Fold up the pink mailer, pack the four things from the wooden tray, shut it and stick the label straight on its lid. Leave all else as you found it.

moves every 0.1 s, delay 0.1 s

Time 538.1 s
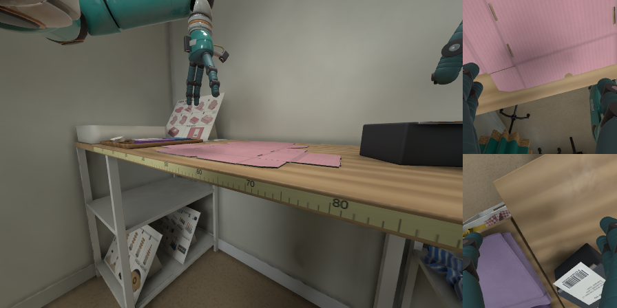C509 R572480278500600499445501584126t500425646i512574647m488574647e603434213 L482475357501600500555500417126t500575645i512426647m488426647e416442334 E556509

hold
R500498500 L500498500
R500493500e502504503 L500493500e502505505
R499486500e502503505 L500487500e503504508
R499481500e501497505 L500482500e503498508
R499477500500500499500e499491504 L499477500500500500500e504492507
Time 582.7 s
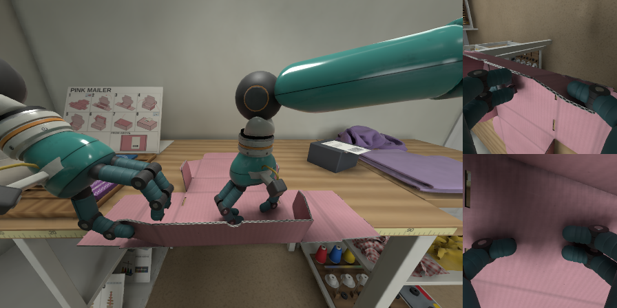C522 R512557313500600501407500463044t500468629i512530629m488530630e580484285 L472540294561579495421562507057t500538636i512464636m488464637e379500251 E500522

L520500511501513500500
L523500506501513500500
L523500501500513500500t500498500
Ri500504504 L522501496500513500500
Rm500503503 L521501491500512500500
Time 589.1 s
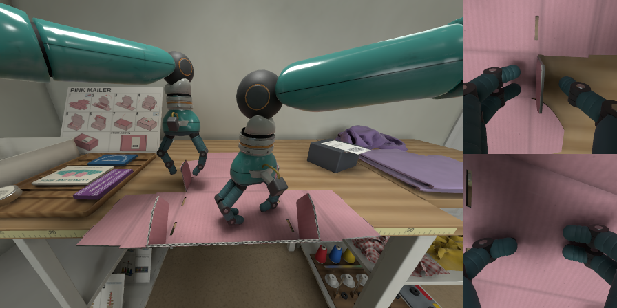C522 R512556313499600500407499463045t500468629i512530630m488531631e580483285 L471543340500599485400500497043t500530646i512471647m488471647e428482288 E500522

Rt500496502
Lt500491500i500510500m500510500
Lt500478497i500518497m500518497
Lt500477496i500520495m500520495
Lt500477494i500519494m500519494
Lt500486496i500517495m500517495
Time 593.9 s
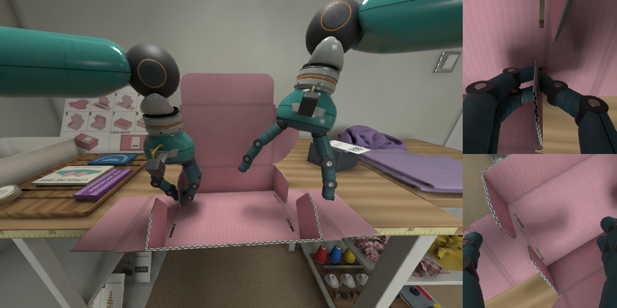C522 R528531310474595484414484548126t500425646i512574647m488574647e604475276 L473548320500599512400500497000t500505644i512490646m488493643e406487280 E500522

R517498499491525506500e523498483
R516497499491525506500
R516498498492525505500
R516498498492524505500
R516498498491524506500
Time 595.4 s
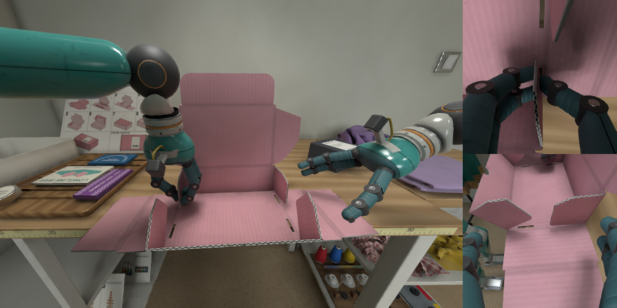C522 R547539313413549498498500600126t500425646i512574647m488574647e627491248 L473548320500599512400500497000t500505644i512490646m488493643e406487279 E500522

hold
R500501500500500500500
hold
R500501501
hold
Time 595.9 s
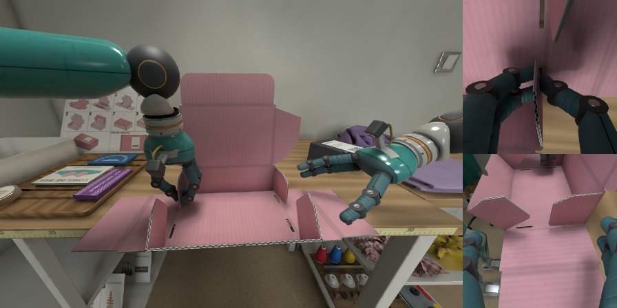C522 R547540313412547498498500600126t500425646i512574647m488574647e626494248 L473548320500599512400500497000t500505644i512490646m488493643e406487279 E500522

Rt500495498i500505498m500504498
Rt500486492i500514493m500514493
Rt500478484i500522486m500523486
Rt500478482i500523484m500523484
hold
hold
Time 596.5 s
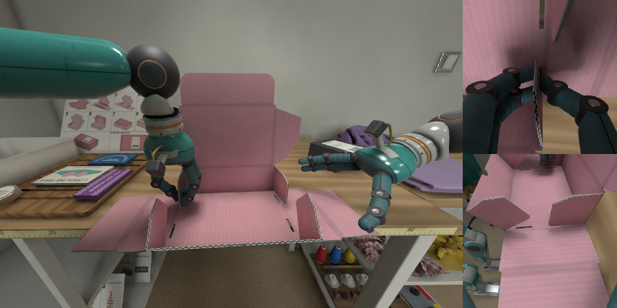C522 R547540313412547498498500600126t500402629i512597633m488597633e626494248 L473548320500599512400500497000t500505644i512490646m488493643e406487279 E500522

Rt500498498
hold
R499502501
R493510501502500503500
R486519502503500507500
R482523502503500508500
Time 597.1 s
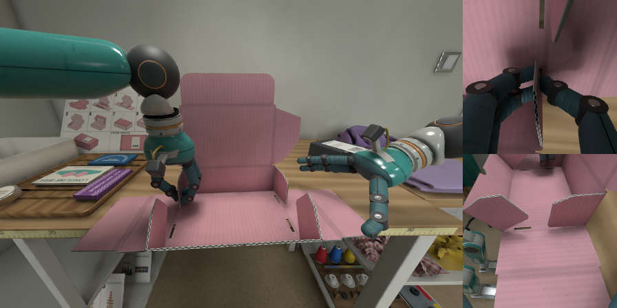C522 R545543313410544499498498600126t500398626i512602629m488600630e625496248 L473548320500599512400500497000t500505644i512490646m488493643e406487279 E500522

R480522502504500507500
R478518501503500506500
R475513500502500504500
R473508499501500503500e489509505
R474504499
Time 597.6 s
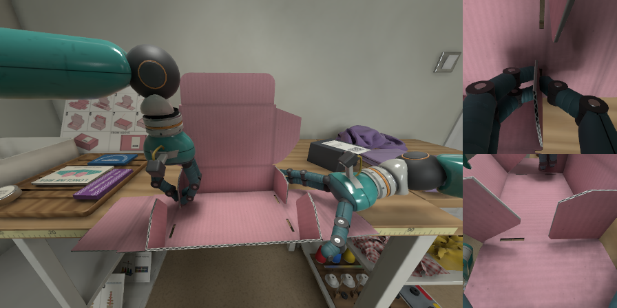C522 R533552314406534501498492600126t500398626i512602629m488600630e617509249 L473548320500599512400500497000t500505644i512490646m488493643e406487279 E500522

R484502500
hold
hold
R500500501
Rt500504504i500495503m500495503
R500500499t500512510i500487508m500487508
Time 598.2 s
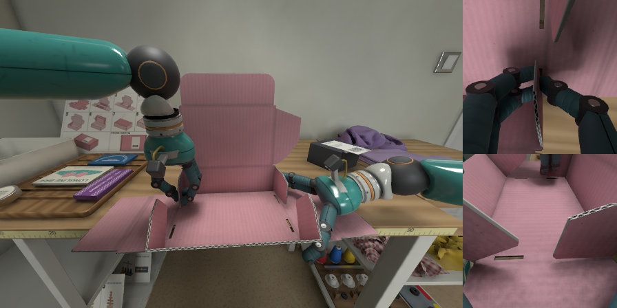C522 R527552313405533501498492600126t500398626i512602629m488600630e615510250 L473549320500599512400500497000t500505644i512490646m488493643e406487279 E500522

Rt500512510i500487508m500487508
R500500498t500513510i500503498m500488508
R500500498499500500500t500497498m500487508
R500500499498500500500t500504502i500495503m500497502
R499499500498500500500t500516508i500483509m500487505
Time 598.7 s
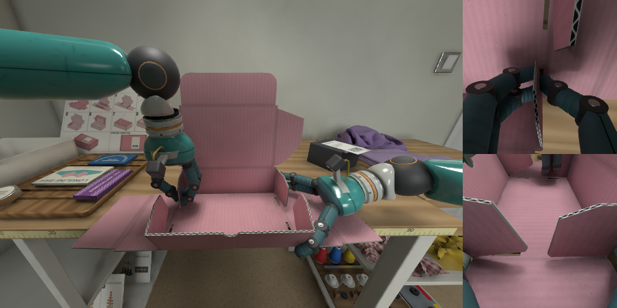C522 R528552312405533501499493600126t500407634i512598632m488585640e616510250 L473549320500599512400500497000t500505644i512490646m488493643e406487279 E500522

R499499501498500500500t500532513i500474513m500480507
R500498502498500500500t500534512i500476510m500475508
R500499502498500500500t500532510i500478508m500474508
R500499501498500500500i500481507m500473509
R500499501498500500500t500530509m500472509
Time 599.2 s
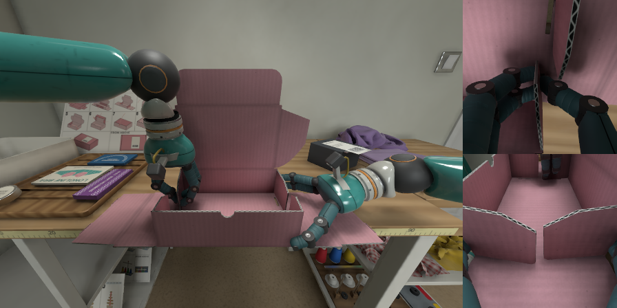C522 R528551313405532500499497600126t500419641i512581640m488580641e616509250 L473550320499599512400500497000t500506645i512490646m488493643e406488279 E500522

R500500502i500484506
R500501504499500500500
R499502505
R499504505499501500500
R499505504
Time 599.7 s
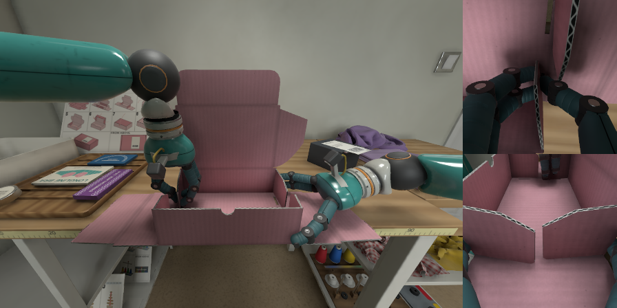C522 R528551314405532498497498600126t500418641i512581640m488580642e615509252 L473550320499599511400500497000t500506645i512490646m488493643e406488279 E500522

R499505503
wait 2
Lt500489495i500510496m500508497
Lt500499500i500501500m500501500
Lt500501501i500499501m500498500
Lt500502501i500498501m500497500
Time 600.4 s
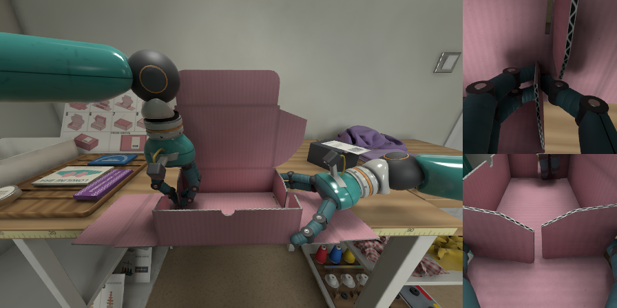C522 R528551314405532498497497600126t500417640i512580640m488579642e614510252 L473550320499599511400500497000t500508646i512489646m488492643e406488279 E500522

Li500498500
Lt500503500i500496500m500498499
Lt500521501i500484501m500494494
Lt500521501i500487501
Lt500521500i500485498m500488494
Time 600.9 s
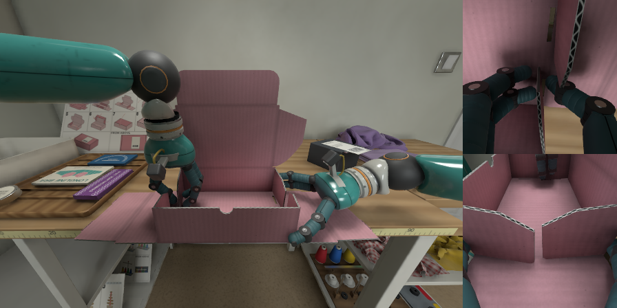C522 R528551315405532499498497600126t500417640i512580640m488579642e614510252 L473550320500599511400500497019t500520648i512479647m488489639e407488279 E500522

Lt500514498i500488494m500483494
Rt500531509i500486506m500472508 Lt500509495i500490492m500478500
Lt500504493i500494492
L500498500t500501492
L500493500t500500493i500498497
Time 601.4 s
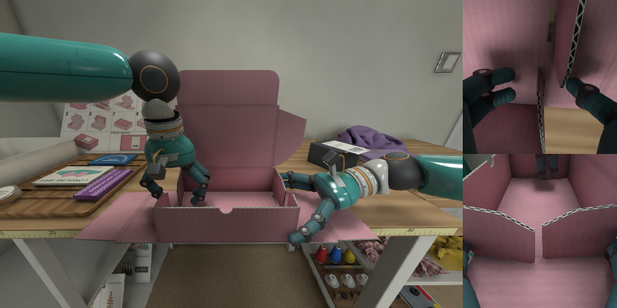C522 R527551315405532499498497600126t500418640i512581640m488579642e614510252 L473550320500599511400500497055t500538642i512466638m488465637e407488279 E500522

L500481501m500499500
L500466501
L504457501501501500500i500499500
L510455501502501499500
L519459500504502497500
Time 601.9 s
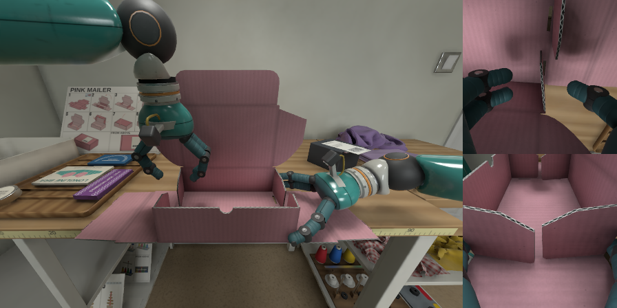C522 R528551315405532499498497600126t500418640i512581641m488579642e614510252 L474534320500599512400500498057t500538636i512464637m488463637e406481281 E500522

L528465501506504495500
Ri500486505m500471508 L535471501508506494500
L538473501509506493500
L539473501510506493500e517489508
L538473502510506493500e518488508
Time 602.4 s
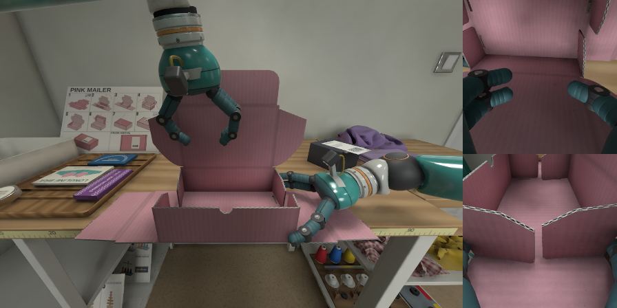C522 R527551315405532499498497600126t500417640i512581640m488579642e614510252 L491516320512596525401511507057t500538636i512464637m488463637e413474284 E500522

L532477512508504494500
L522484527505503495500
L510492536503502497500
L502497536502501499500
Rt500530508m500470508 L499500533
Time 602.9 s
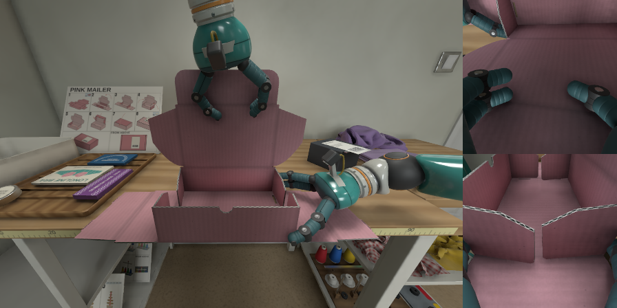C522 R527551315405532499498497600126t500418640i512581640m488579642e614510252 L504506333522591534403517515057t500538636i512464637m488463637e423470288 E500522

L498501530
R501505500 L498501525
L499500520
L499500514t500500499
hold
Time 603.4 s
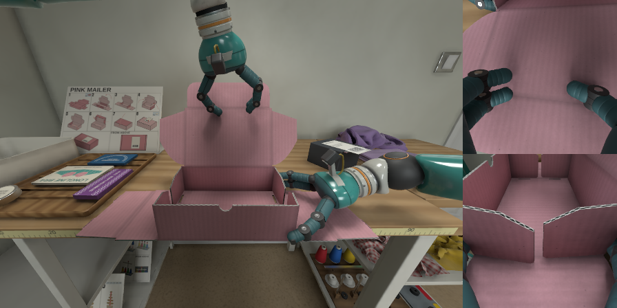C522 R527551315405532500499498600126t500417640i512582640m488580642e614510252 L503506345522591535403517515057t500537636i512464637m488463637e426469289 E500522

hold
hold
L501501478t500501501
L502501455
Rm500469508 L495503447498500499500
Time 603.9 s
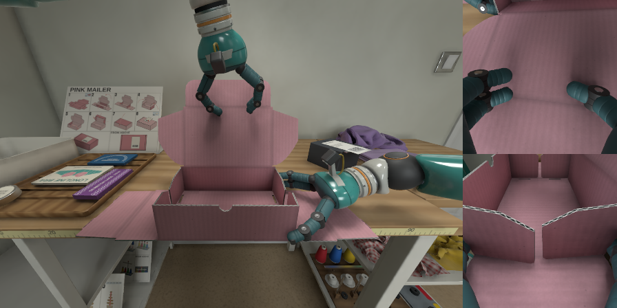C522 R527551315405532500499498600126t500418640i512581640m488580642e614510252 L503506336522591535403517515057t500537635i512464637m488463637e423470288 E500522

L485505450496499497500e470505491
L471509459493499495500e459507485
L459512469491499494500
L452514475490498493500
L450514477490498493500
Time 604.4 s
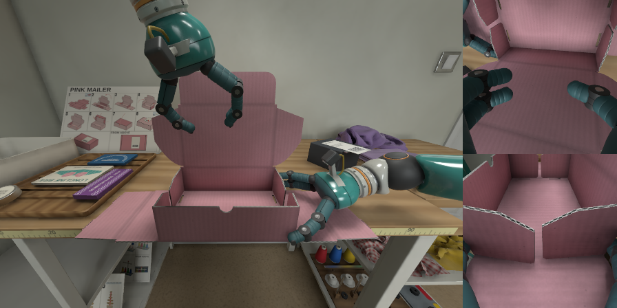C522 R527551315405532500499497600126t500418640i512581640m488579642e614510252 L487511315529592526404528510057t500538636i512464637m488463637e400475278 E500522

L450514478489498493500
L451515479489498493500
L451515480490498493500
Rt500529508i500487505m500468508 L451515480490498493500
L452519481491499493500
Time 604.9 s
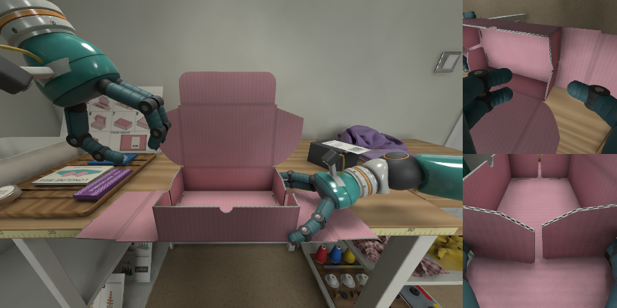C522 R528551315405532500499497600126t500418640i512581640m488579642e614510252 L460519303541591510409541500057t500538636i512464637m488463637e375477255 E500522

L455525483492499494500
L462535489495499497500
L469543494497499499500
L474548496
L478547498
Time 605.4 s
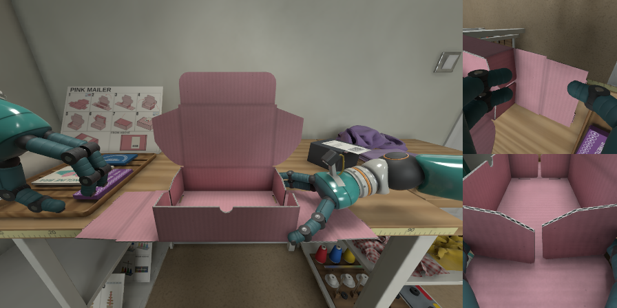C522 R527551315405532500499497600126t500418640i512581640m488579642e614510252 L440539298547588503412547495057t500538636i512464637m488463637e366480238 E500522

L487530499500500500500
hold
L500501501
hold
Rm500467509 L500503502
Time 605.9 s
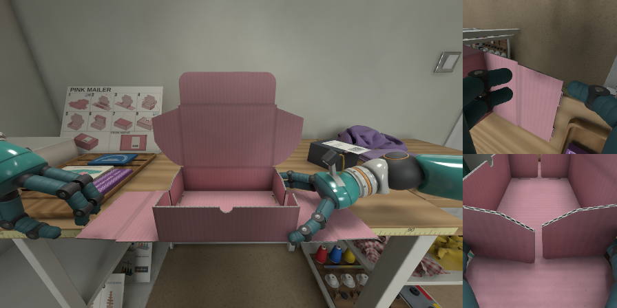C522 R527551315405532500499497600126t500418640i512581640m488579642e614510252 L437546297547588503412547495057t500538636i512464637m488463637e366482236 E500522

L496518507500503500500e504508506
L493533511500506500500
L499528509
L508515503
L519505501
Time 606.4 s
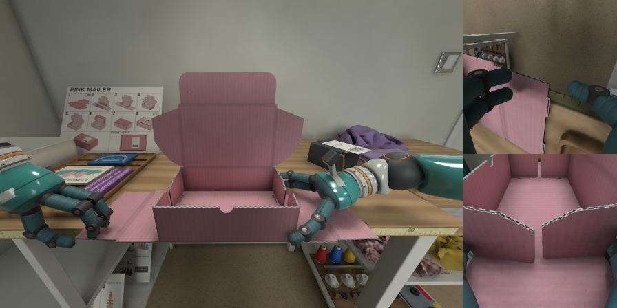C522 R528551315405532500499497600126t500418640i512581640m488579642e614510252 L436557301547588500412547500057t500538636i512464637m488463637e368488239 E500522

L527499500
L520488500
L510476500
L507465501
L510458501500501500500
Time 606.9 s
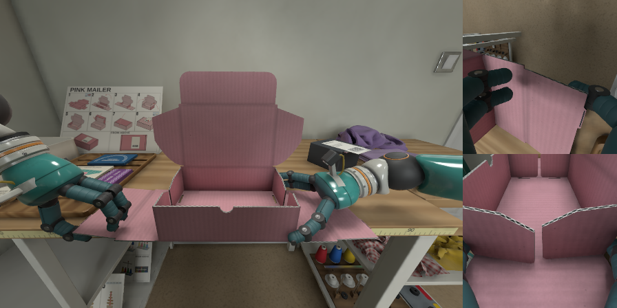C522 R528551315405532500499497600126t500418640i512581640m488579642e614510252 L445550300547588501412547500058t500538636i512464637m488463637e370489243 E500522

L516457501t500499500
L522459501
L529464501
L534469501t500498499
L538475501t500497499
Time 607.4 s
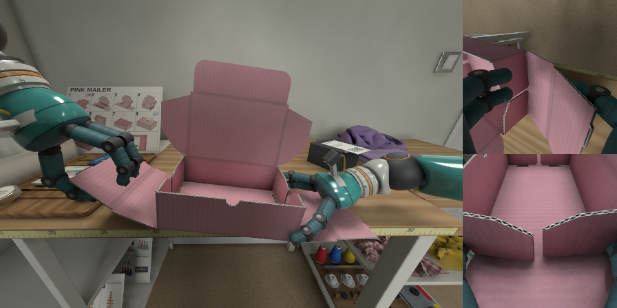C522 R528551315405532500499497600126t500417640i512581640m488580643e614510252 L458527301546589500411546501058t500539636i512464637m488463637e374482253 E500522

Rt500528509i500488505m500466508 L540481500e521498529
L542487500
L543493501
L543500501
L539504500
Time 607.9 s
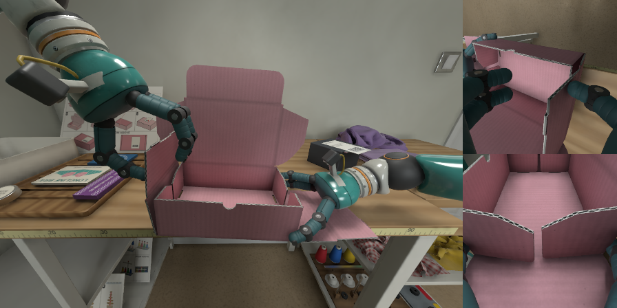C522 R528551315405532500498497600126t500417640i512581640m488579643e614510252 L481521300546589500411546500058t500539636i512464637m488463637e388484268 E500522

L525504500t500497499
Lt500496499
Lt500497500
hold
L497501501t500497498i500504494m500504494
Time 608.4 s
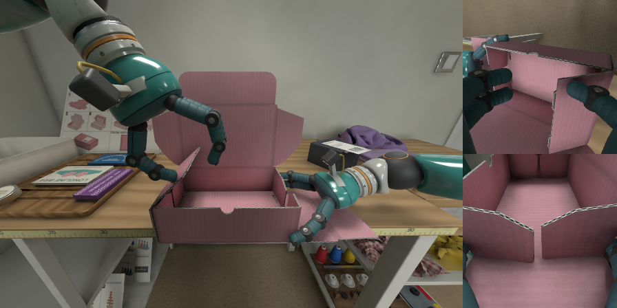C522 R528551315405532499498497600126t500417640i512580641m488579643e614510252 L487522300546589500411546501056t500537635i512464637m488463637e393485271 E500522

L479502501t500489494i500512494m500512494
L458503501i500511495m500512495
R500504501 L447506505t500493497i500510498m500510498
R500504504 L446511510t500509504i500512499m500512499
R500504507 L449517515t500506504i500501499m500501499
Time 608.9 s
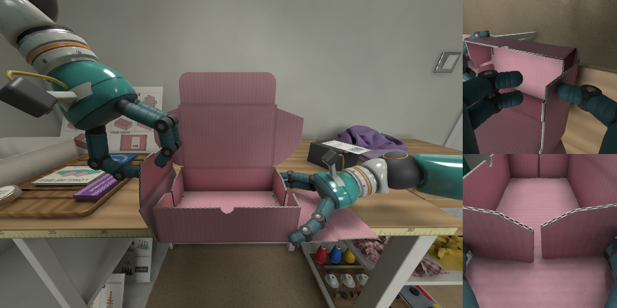C522 R528551316405532499498497600126t500416639i512580641m488578643e614510253 L466525303547588500412547501033t500528630i512479630m488478631e379483259 E500522

R501504509 L453522518t500496498i500508499m500508499
R501504510 L458521520t500490495i500506499m500506499
R501504510 L461516522t500491495
R500504510 L456506524500499499500t500501500i500501501m500501501
R500504511t500530509i500490504m500467508 L450499525500499497500t500496501e494492493
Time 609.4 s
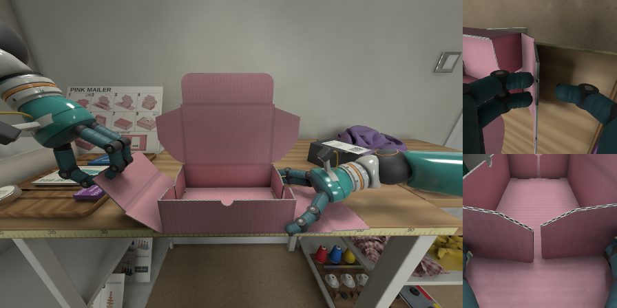C522 R528551320405532499498497600126t500416639i512580641m488578643e611510255 L445533312547588500412547501020t500523628i512486629m488486629e374484252 E500522

R501504510 L452504525500500496500t500495501
R501504509 L460515524500500496500t500493500
R501504508 L477528518500500496500t500495499i500503499m500503499
R501504507 L491532512t500490495i500508496m500508496
L498522505t500498499i500501499m500501499
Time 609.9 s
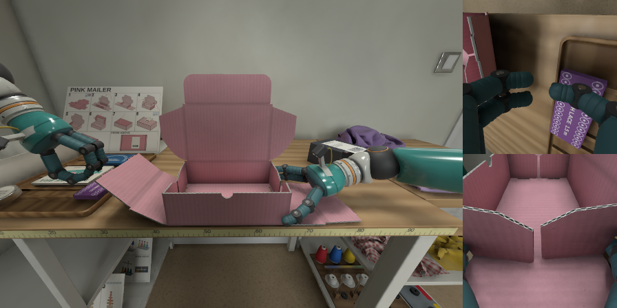C522 R528551325405532499498497600126t500416639i512580641m488578643e607510259 L425541324554584500416554500014t500517629i512487630m488486630e375486251 E500522

L500507502t500501501i500497501m500497501
Lt500503503
Ri500491503m500466508 L501501500500500500500
L502501500t500504501i500495501m500495501
L507501500t500513502i500487501m500487501
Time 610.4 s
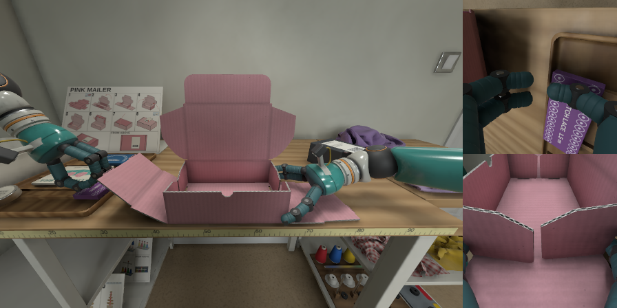C522 R528551325405532499498497600126t500417639i512580641m488578643e607510259 L425544324554584500416554500015t500517629i512485630m488484630e376489252 E500522

L514501500500499499500t500515501i500485500m500485500
L521501500500499497500
L525499500500500494500i500494500
L529498500500500491500
L531499501500500490500
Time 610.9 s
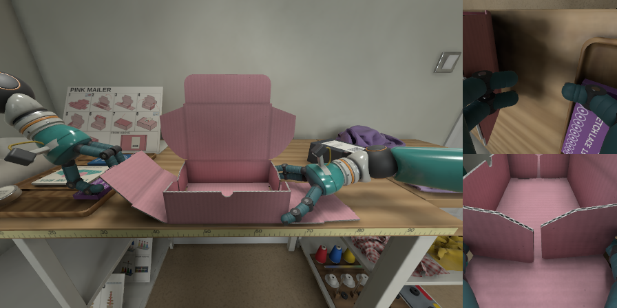C522 R528551325405532499498497600126t500417640i512580641m488578643e607510259 L437544324561579501421561500044t500531630i512470631m488470630e378493253 E500522

L535499501500500489500t500500499
L538497501500500488500e509513504
L536493501500500489500e508510504
L533491501500500490500e508509505
L533492501500500492500
